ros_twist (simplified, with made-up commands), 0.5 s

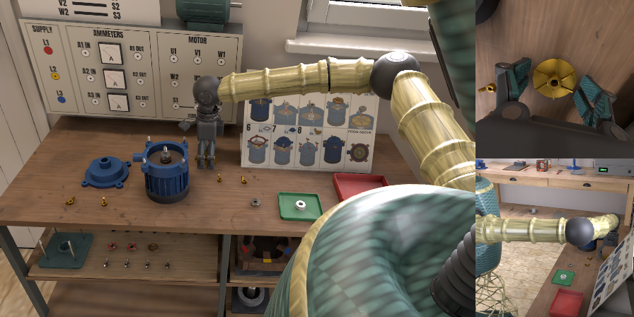R 809 -35 11, 0 0 -100, 93 -37 0, 88. Base. Camera -17 257 693, 71 -35 -62, -38 -92 7

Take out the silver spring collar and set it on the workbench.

twist: {linear: {x: -0.002, y: 0.004, z: 0.117}, angular: {x: 0.00, y: 0.00, z: 0.00}}
gripper: {position: 0.047}
cmd_vel: {linear: {x: 0.000, y: 0.000}, angular: {z: 0.000}}
